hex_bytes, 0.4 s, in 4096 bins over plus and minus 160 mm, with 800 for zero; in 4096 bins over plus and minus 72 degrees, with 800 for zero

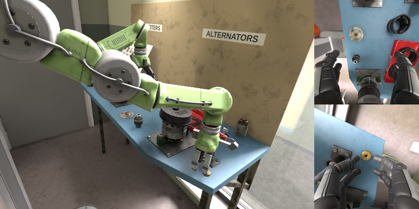R 183 467 484, 0 100 0, -50 0 -86, 31, tips 18 -23 147, 18 24 146, -18 23 147, -18 -23 146. L -73 305 870, 0 100 0, 82 0 57, 126, tips 19 74 147, 18 -73 147, -18 -73 147, -18 74 147. Base. Camera 500, 2 43 90, 100 -4 0

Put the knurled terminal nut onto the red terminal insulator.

80A7F68A0800800800BD28008008008008118018008107FF8007F27FF800800800800800800000800800800800800800800800800800800800800800800
